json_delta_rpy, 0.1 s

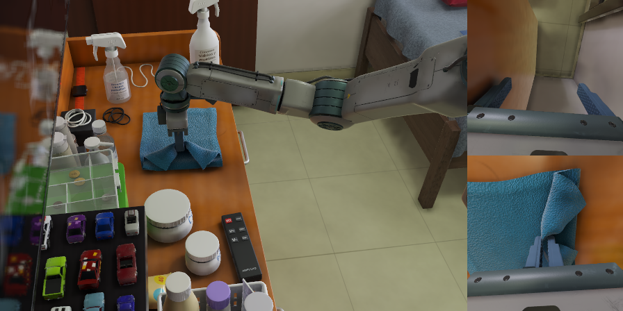R 570 -622 827, -1 1 -100, 3 100 0, 9. L 600 239 817, 0 0 -100, 0 100 0, 110. Camera 577 367 1697, -10 -73 -68, -99 14 1

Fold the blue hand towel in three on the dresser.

{"right": {"grip": 0.06}}
